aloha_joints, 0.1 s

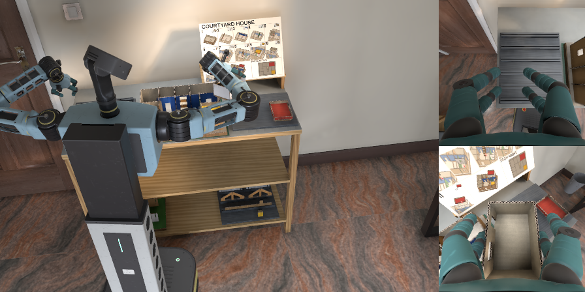R joints 83 65 -75 104 -132 81 -23, 601 -386 243, 62 -34 -71, -48 -88 1, 112, tips 19 -64 131, 19 64 131, -19 55 134, -19 -54 134. L joints 109 88 -90 132 -103 84 -36, 450 338 261, 52 9 -85, 18 -98 0, 35, tips 19 26 131, 19 -26 131, -19 -26 131, -19 26 131. Torso joints 672. Base. Camera -1133 -498 1307, 76 8 -65, 7 -100 -4
[1.902, 1.533, -1.578, 2.302, -1.797, 1.473, -0.629, 0.32, 0.019, 0.026, 0.131, 0.019, -0.026, 0.131, -0.019, -0.026, 0.131, -0.019, 0.026, 0.131, 1.448, 1.141, -1.305, 1.815, -2.305, 1.414, -0.405, 1.00, 0.019, -0.064, 0.131, 0.019, 0.064, 0.131, -0.019, 0.055, 0.134, -0.019, -0.054, 0.134, 0.672, 0.000, 0.000, 0.000]

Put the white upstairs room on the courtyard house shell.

[1.902, 1.533, -1.578, 2.303, -1.797, 1.473, -0.628, 0.32, 0.019, 0.026, 0.131, 0.019, -0.026, 0.131, -0.019, -0.026, 0.131, -0.019, 0.026, 0.131, 1.426, 1.207, -1.287, 1.898, -2.220, 1.274, -0.561, 1.00, 0.019, -0.064, 0.131, 0.019, 0.064, 0.131, -0.019, 0.046, 0.136, -0.019, -0.046, 0.136, 0.672, 0.000, 0.000, 0.000]
